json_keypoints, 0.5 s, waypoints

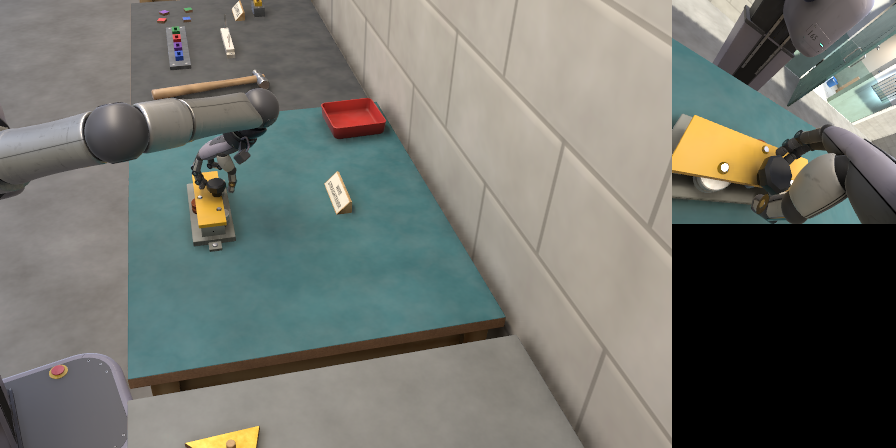R 458 -170 67, 0 -1 -100, -71 71 -1, 46, tips 13 10 104, 20 68 105, 5 69 105, -9 34 56. Base. Camera 137 -1276 830, 37 70 -60, 89 -46 1
{"arm": {"points": [457.4, -168.9, 186.6, 481.3, -192.9, 66.9, 434.6, -146.5, 66.4], "thumb": [12.7, 10.1, 104.4], "index": [19.6, 68.5, 105.4], "middle": [5.4, 68.6, 105.4], "ring": [-8.6, 33.6, 55.6]}, "base": [0.0, 0.0, 0.000]}

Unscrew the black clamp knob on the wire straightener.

{"arm": {"points": [457.1, -168.7, 188.9, 457.9, -201.4, 68.9, 455.8, -135.6, 69.0], "thumb": [12.7, 10.2, 104.4], "index": [19.5, 68.3, 105.4], "middle": [5.5, 68.5, 105.4], "ring": [-8.6, 33.6, 55.7]}, "base": [-0.1, -0.1, 0.000]}
